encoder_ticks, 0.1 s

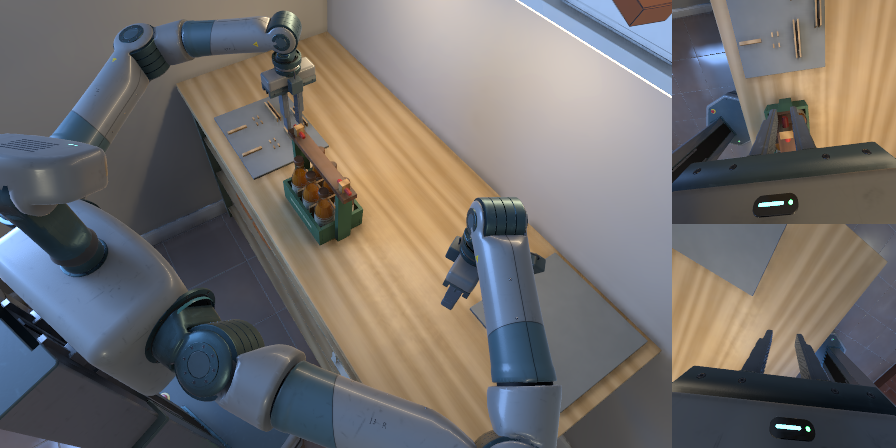R joints 121 79 -103 116 -77 103 -53, 451 -483 258, 0 0 -100, -100 0 0, 42. L joints 99 24 -86 84 -83 98 -52, 665 108 239, 0 0 -100, 93 -38 0, 24. Torso joints 727. Base. Camera 23 -493 1034, 45 32 -83, 58 -81 0
3429,2950,877,3365,1174,3224,1449,42,3173,2321,1072,3003,1106,3168,1462,24,727,0,0,2048

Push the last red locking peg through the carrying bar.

3429,2950,877,3366,1174,3224,1449,42,3196,2327,1084,3003,1125,3192,1461,24,727,0,0,2048
